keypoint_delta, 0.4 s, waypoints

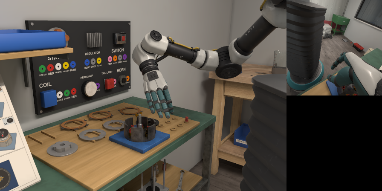R 88 282 832, 35 93 -6, 2 -7 -100, 56, tips 19 31 125, 21 64 126, 4 139 114, -16 134 108, -35 118 91. Base. Camera 405, 0 27 96, 100 -1 0

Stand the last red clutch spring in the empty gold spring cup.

R564544621500499505496504505t500500500i500500500m500500500r500500500l500500500 B500500500
